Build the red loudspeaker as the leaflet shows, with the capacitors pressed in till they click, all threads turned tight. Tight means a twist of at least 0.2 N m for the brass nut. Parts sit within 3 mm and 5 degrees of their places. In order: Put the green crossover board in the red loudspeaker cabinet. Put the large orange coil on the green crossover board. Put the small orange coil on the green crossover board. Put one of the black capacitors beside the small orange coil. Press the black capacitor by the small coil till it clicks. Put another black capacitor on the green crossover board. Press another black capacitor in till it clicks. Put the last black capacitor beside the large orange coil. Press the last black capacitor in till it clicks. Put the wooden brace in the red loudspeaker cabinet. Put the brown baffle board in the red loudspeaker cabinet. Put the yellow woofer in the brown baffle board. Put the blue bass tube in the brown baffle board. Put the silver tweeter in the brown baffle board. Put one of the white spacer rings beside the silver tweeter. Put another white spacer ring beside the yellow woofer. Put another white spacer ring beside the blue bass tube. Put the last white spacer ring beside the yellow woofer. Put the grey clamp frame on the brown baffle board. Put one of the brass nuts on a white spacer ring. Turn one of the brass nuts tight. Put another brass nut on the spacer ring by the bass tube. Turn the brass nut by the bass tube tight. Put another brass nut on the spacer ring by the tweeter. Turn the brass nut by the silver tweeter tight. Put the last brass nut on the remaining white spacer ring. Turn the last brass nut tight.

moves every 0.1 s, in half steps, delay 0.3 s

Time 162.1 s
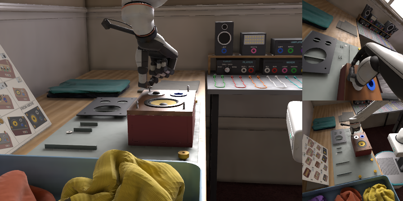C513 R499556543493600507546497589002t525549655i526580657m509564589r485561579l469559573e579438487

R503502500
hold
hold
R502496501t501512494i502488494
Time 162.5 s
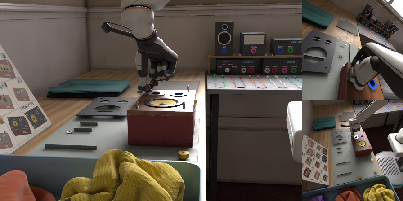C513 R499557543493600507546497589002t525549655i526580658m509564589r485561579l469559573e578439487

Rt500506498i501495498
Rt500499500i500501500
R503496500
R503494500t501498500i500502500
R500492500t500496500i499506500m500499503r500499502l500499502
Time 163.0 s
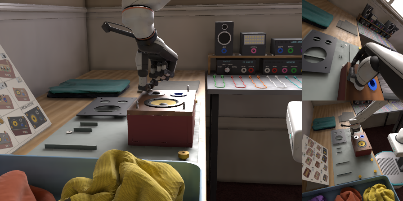C513 R499557543493600507546497589002t524549655i526580658m509564589r485561579l469559573e578439487

R492480494500498500500t500491499i499511499m500499508r500498506l501497504
R481466489500494500500t500494499i499509499m500499508r500498505l501497508
R458470476500486500500t500497500m500500509r500498509l501499505
R436484465500480500500i500501500m500500508l501500503
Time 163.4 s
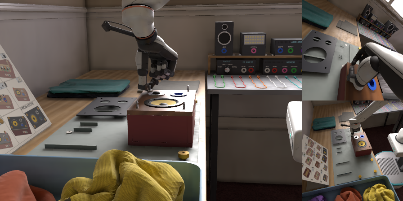C513 R499556543493600507546497589007t525546655i525585657m509563591r485560581l468558574e579439487

R422500457500476500500m500499507r500499507l501500502
R419510455500476500500t500501500r500500503l501500502
R419518455500476500500r500500503l501500502
R416524455500474503500l500500503
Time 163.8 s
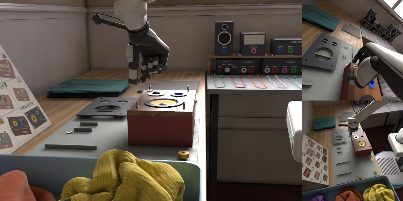C513 R488551537493600506535497594015t525541655i525592657m509563602r486557590l469556580e575441485

R418526457500474503500
R421526456500474503500l501500502
R419528455499474504500
R421530456498474503500
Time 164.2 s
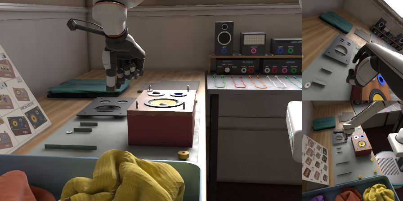C513 R467556526493600505515496599013t525542655i525592657m509562605r486557594l469556584e565448482

R424530458499476502500
R432528464500480503500
R447524474499484504500
R464520481499488504500
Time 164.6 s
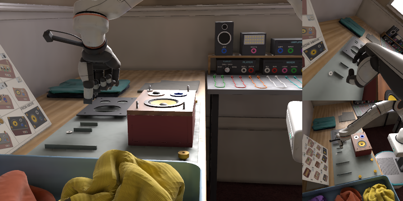C513 R451562517492600503498497600013t525542655i525592657m509562605r486557594l470556584e555458479

R482510491
hold
R502496501499498502500
R503498502
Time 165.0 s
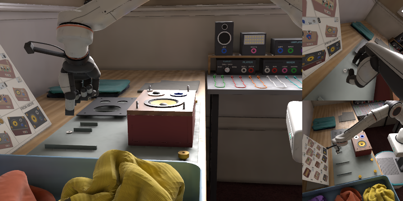C513 R440568511491600503488496599013t525542655i525592657m509562605r486557594l470556584e550464477

hold
hold
hold
R499516502
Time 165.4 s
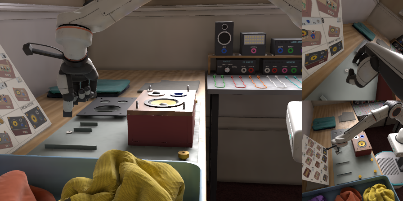C513 R440568511491600502487496599013t525542655i525592657m509562605r486557594l470556584e551463477

R496536502
R496550502
R499548502
R502540501
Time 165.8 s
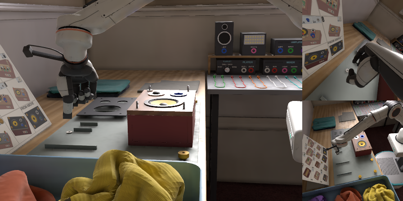C513 R439572511491600502487497599013t525542655i525592657m509562605r486557594l470556584e549466477

R502530501
R502514501
hold
hold
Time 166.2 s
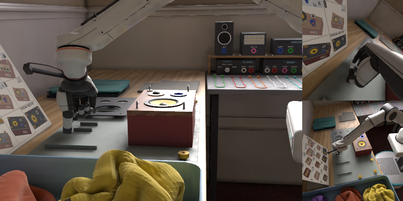C513 R439581511491600502487497599013t525542655i525592657m509562605r486557594l470556584e546470477

hold
Rt500502500i500497500
Rt500505500i501495500
Ri501495500
Ri501495500
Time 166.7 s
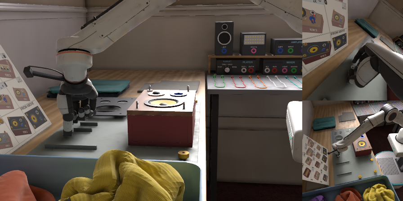C513 R439582511491600502487496599013t525542655i525591657m509562605r486557594l470556584e546471477

Rt500502500i500495500
Rt500502500i500495500
Rt500503500i500495500
Rt500504500i501495500
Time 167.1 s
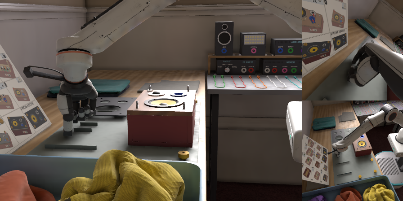C513 R439582511491600502487496599005t525547655i526585657m509562605r486557594l470556584e546471477

Rt500504500i501495500
Rt500500499i500498499
Rt500503497i500496497m500500498r500500497l500500498
Rt501506496i501493495m500500495r500500496l500500496
